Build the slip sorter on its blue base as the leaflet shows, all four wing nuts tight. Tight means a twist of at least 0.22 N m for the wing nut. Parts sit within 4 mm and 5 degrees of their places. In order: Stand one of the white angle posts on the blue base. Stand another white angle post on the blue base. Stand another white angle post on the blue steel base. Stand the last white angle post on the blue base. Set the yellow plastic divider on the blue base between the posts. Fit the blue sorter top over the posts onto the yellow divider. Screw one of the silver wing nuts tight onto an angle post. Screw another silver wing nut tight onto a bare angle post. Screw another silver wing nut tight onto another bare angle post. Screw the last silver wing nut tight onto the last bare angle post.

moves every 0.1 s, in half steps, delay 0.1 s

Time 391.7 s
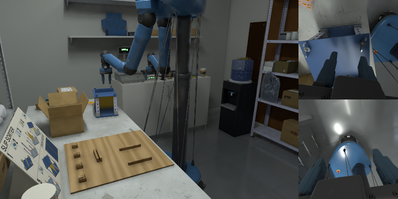C516 R507595761500600500594500534094e534558689 L417587677500600500600500497043e470549621

L619512513499514498500
L619512513499514498500
L616510512499514498500
L609510511502512499500
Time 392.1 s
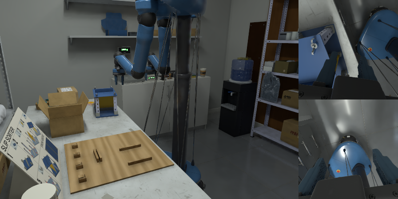C516 R507595761500600500594500535094e534558689 L443590680499600500599500486043e483554615

L587508510502510499500
L559506508499508498500
L531504505
hold
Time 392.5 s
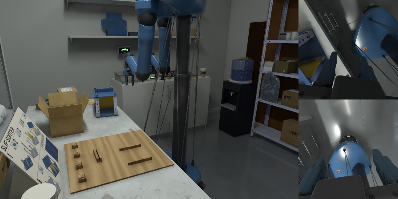C516 R507595761500600500594500535094e534558689 L462591682499600500598501479043e490556611

L500500500
hold
hold
hold
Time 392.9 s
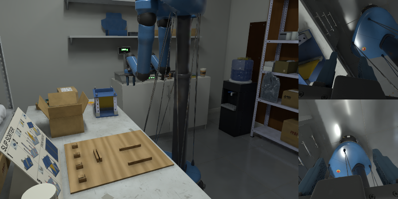C516 R507595761500600500594500535094e534558689 L463592682500600500598500478043e491556611

hold
hold
hold
hold
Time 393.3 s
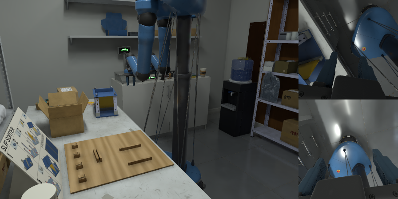C516 R507595761500600500594500535094e534558689 L463592682500600500598500478043e491556611

hold
hold
hold
hold
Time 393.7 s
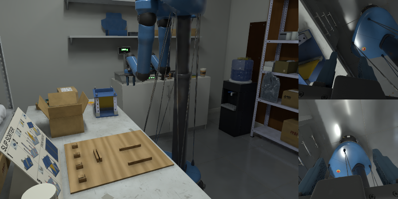C516 R507595761500600500594500535094e534558689 L463592682500600500598500478043e491556611

done
